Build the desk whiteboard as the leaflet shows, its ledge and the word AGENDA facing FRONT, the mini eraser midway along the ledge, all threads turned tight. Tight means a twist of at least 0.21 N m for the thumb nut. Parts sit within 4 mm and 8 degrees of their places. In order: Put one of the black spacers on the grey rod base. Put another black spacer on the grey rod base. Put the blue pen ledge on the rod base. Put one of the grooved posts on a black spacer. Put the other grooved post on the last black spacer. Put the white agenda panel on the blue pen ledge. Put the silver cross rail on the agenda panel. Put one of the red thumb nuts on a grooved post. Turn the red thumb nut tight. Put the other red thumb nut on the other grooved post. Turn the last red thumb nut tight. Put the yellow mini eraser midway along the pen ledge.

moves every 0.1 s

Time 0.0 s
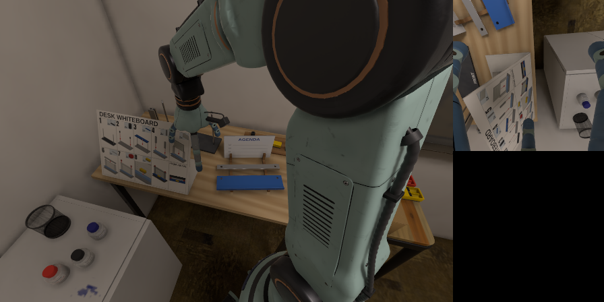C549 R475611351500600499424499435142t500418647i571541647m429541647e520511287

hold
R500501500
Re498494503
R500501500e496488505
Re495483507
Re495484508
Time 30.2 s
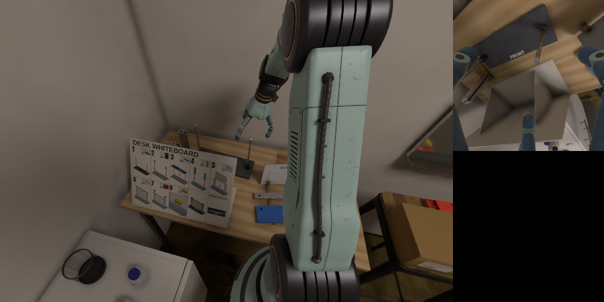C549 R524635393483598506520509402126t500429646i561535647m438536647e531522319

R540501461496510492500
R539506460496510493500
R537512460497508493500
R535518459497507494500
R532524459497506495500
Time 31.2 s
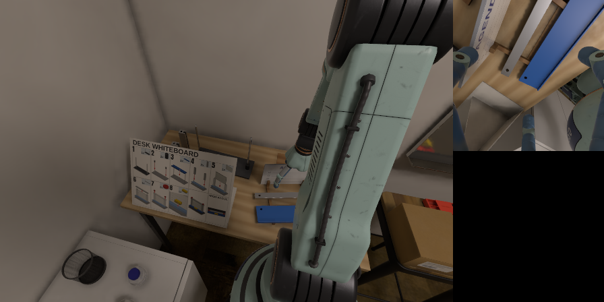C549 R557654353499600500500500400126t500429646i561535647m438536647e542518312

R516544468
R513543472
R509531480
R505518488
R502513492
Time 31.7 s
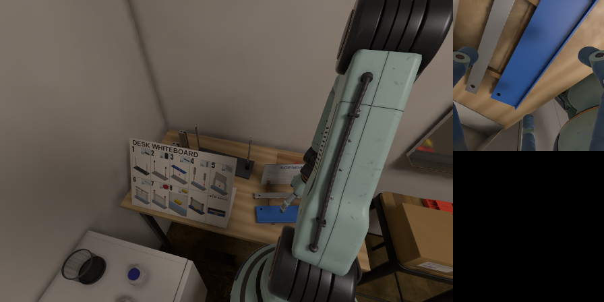C549 R565675338499600499500499400126t500429646i561535647m438536647e552527323

R502512494
R502512495501500500500
R502512494
R502512494
R502512494
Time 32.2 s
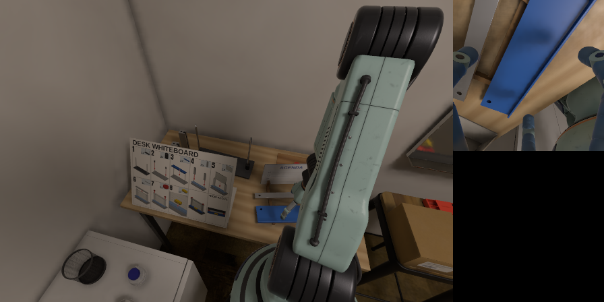C549 R566681334499600499499499400126t500429646i561535647m438536647e556532328

R502512494e507510508
R502514491e512512513
R503511495500500499500e515509515
R504514496
hold
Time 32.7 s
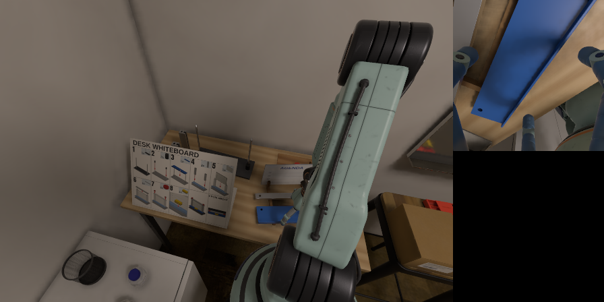C549 R567687331500600499499499400126t500429646i561535647m438536647e561538331

R502499498
hold
hold
hold
R501507501t500504500i497498500m503498500
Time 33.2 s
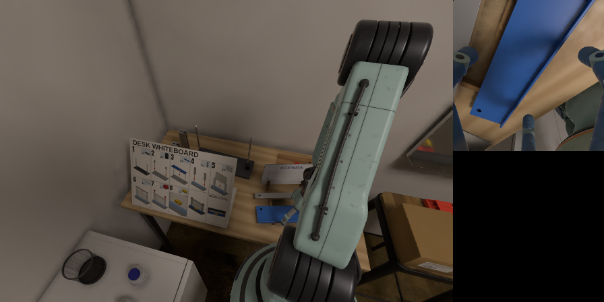C549 R567687332500600500499500400126t500429646i561535647m438536647e560537332

R501514501t500505501i496498501m504498501
R501517501t500510501i489494502m511494502
R500517501t500501500i497498500m503499500
R500515501t500506501i490494501m510494501
R500512500t500498500i500500499m500500499
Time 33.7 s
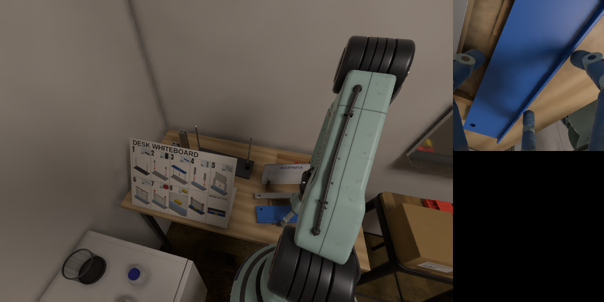C549 R567694332500600499499499400110t500436647i554531648m446532648e563546338

R500507499t500497499i505503499m496502499
hold
hold
hold
Rt500511501i494496500m506496500
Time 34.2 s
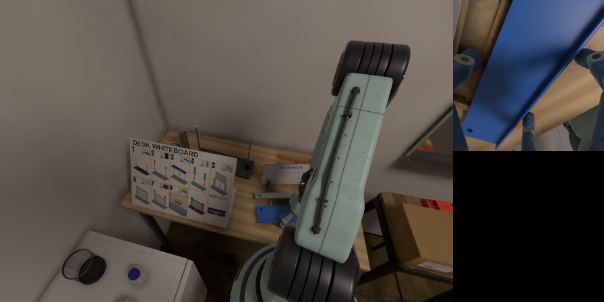C549 R567697332500600500499500400116t500434646i557533647m443533647e564547340

Rt500514501i489494501m510494501
Rt500512501i489494501m511494501
Rt500510500i489494500m511494500
Rt500511500i490493500m510493500
Rt500513500i491492500m509492500
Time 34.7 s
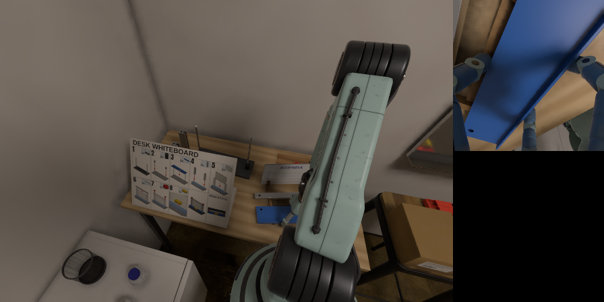C549 R567697332500600500499500400092t500444648i545528647m455528648e564547340

Rt500516500i491491500m508491500
Rt500517499i492490499m507490499
Rt500517499i493490499
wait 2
R500488500
R499476501500499500500
R498476501500497500500
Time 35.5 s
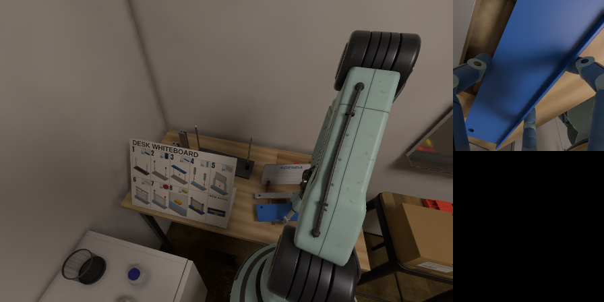C549 R567692332500600500500500400091t500445648i544528648m455528647e562542336

R498482502500494500500
R498485502500493500500
R498485502500492500500
R498485501500492500500
R498486501500493501500
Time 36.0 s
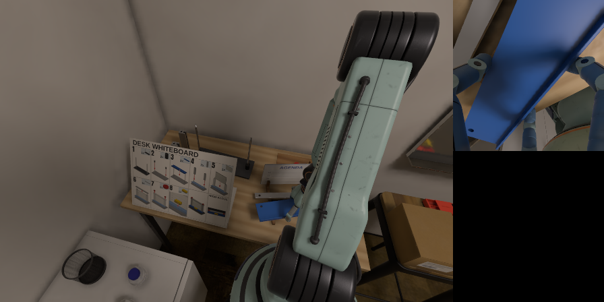C549 R566683333501600501513500401091t500445648i544528648m455528647e557534329

R498486502499492501500
R498485502499490500500e491488488
R497483505499488500500e486487483
R496483501499487500500
R496475501500485501500
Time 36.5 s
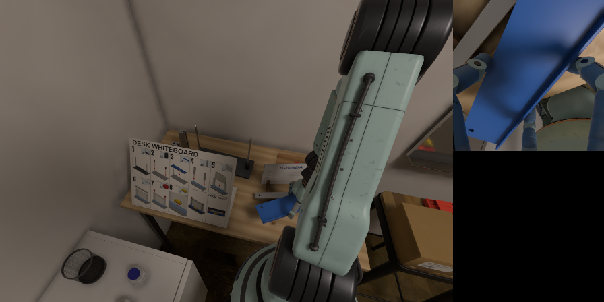C549 R565676335500600500529500404090t500445648i544528648m455528647e553527323

R495477504499483500500
R494474507499478500500
R495470506500472500500
R495468505500470500500
R493469506500470500500
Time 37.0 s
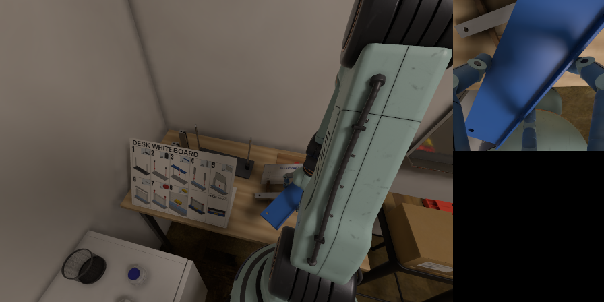C549 R562659338500600500572500431090t500445648i544528648m455528647e544518310

R492471508500470500500
R492473508500470500500
R493474508500470500500
R493474508500470500500
R492475508500470501500
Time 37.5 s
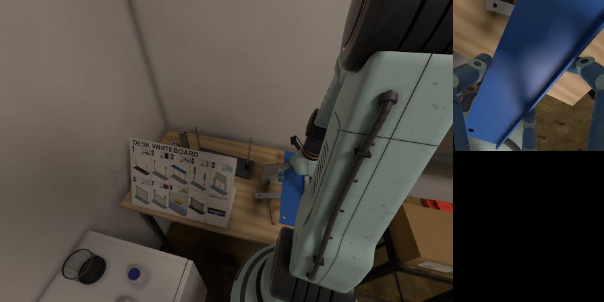C549 R558645342500600500598500480090t500445648i544528647m455528647e537512297

R491476508499469501500
R491477509499470500500
R491478509500470500500
R491479509500470500500
R490479509500470500500
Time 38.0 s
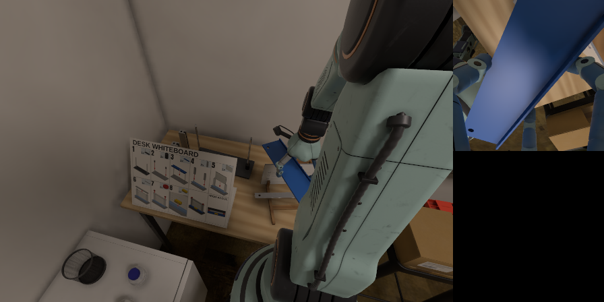C549 R553632347500600500593500537090t500445648i544528647m455528647e533509288

R489480509500470501500
R489481509500470501500
R489481510500470500500
R489481511500470500500
R488482511500471500500
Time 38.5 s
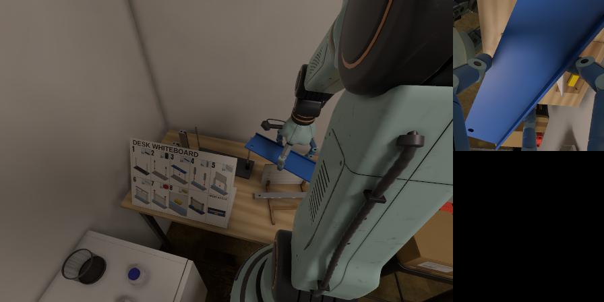C549 R546622352500600500558500581090t500445648i544528647m455528647e531509283

R488483511500470500500
R487484511500470500500
R487485512499470500500
R486485512499470500500
R485486513500470501500
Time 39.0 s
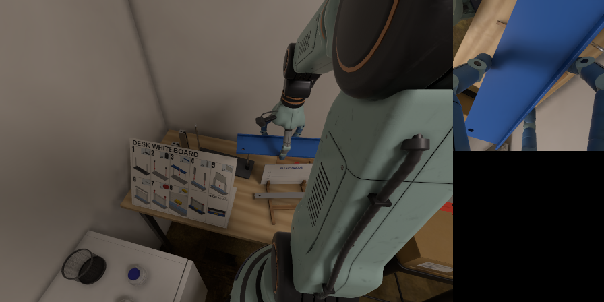C549 R539614358500600499504501600090t500445648i544528647m455528647e530509283

R485487513500470501500
R485488513500470500500
R484489514500470500500
R484491514500470500500
R483492514500470500500
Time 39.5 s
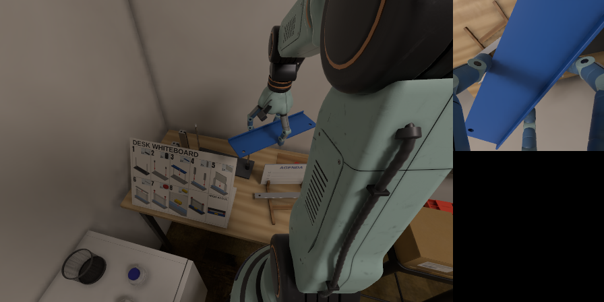C549 R531608366500600499450501586090t500445648i544528647m455528647e529509286

R482493515500470500500
R482494515500470501500
R482496515500470501500
R481497516500470500500
R480500516500470500500
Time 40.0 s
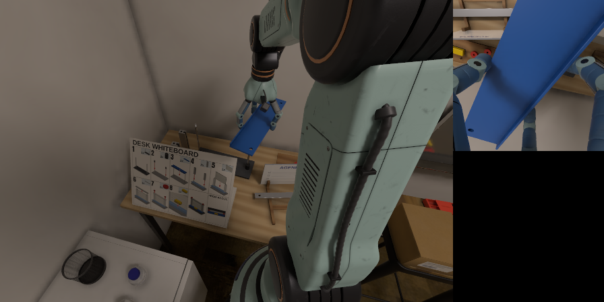C549 R520606374500600499411500545090t500445648i544528647m455528647e527511293

R480501516500470500500
R481503516501470500500
R480506516501470501500
R480508517500470501500
R480510517500470500500
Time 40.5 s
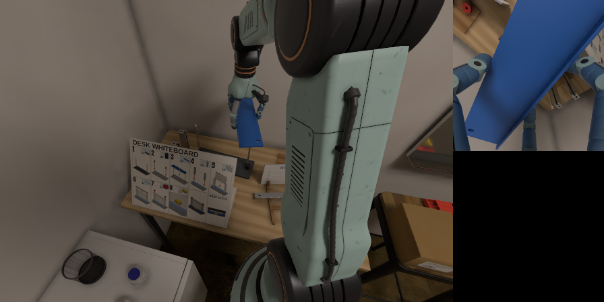C549 R509609383500600499401499490090t500445648i544528647m455528647e524514303

R480512516500470500500
R480515515500470500500
R481518515501470500500
R482522515501470501500
R483525514500470501500
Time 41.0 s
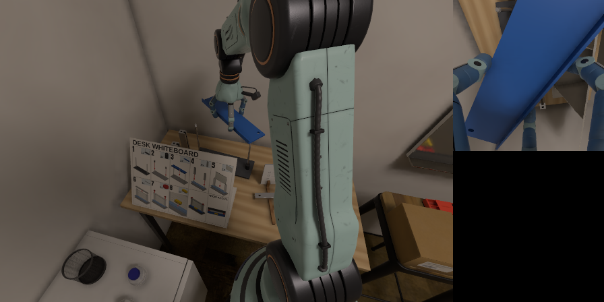C549 R499619392499600499422499437090t500445648i544528647m455528647e519520314

R484529513500470500500
R486534511501470500500
R489538508501471500500
R492537505501476501500
R496530503500484501500
